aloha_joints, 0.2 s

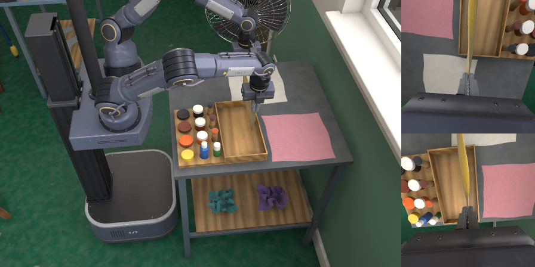R joints 10 45 22 74 -33 68 -70, 572 -198 183, 0 8 -100, 100 -1 0, 2. L joints -29 55 -17 67 0 65 -72, 571 25 183, 0 -8 -100, -100 1 0, 2. Torso joints 551. Base. Camera 274 -1202 1238, 6 65 -76, 99 -10 -1
[-0.505, 0.952, -0.303, 1.164, -0.006, 1.134, -1.261, 0.02, 0.179, 0.785, 0.385, 1.291, -0.583, 1.194, -1.218, 0.02, 0.551, 0.000, 0.000, 0.000]

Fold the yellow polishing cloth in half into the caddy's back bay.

[-0.536, 1.032, -0.300, 1.048, 0.012, 1.179, -1.219, 0.03, 0.231, 0.798, 0.381, 1.227, -0.580, 1.221, -1.302, 0.03, 0.552, 0.000, 0.000, 0.000]
